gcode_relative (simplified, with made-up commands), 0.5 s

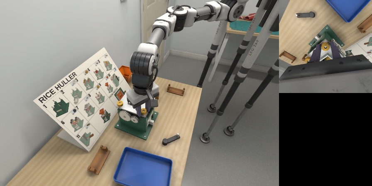R 810 373 156, -1 -1 -100, 93 37 -1, 32. Base. Camera 897 734 614, -14 -71 -69, -97 22 -2

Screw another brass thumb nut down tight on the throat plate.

G91 G1 X0.2 Y0.5 Z0.5 A0.8 B-0.2 C60.6 S32.1
